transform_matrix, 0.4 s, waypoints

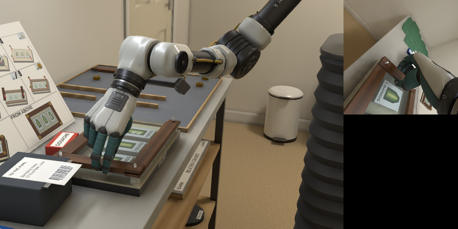R 559 -475 58, 7 -24 -97, 98 20 3, 26, tips 14 26 124, 24 67 125, 6 67 126, -10 43 56, -22 41 51. Base. Camera 1166 -53 434, -85 -40 -35, -43 90 3
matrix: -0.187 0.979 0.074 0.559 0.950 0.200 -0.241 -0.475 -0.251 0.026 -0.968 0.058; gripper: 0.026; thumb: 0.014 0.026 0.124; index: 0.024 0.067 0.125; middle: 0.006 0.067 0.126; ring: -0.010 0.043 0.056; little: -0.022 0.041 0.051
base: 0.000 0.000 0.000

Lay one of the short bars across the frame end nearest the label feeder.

matrix: -0.188 0.979 0.075 0.559 0.950 0.201 -0.241 -0.475 -0.251 0.026 -0.968 0.058; gripper: 0.039; thumb: 0.014 0.020 0.124; index: 0.024 0.073 0.125; middle: 0.007 0.073 0.126; ring: -0.010 0.041 0.060; little: -0.022 0.041 0.054
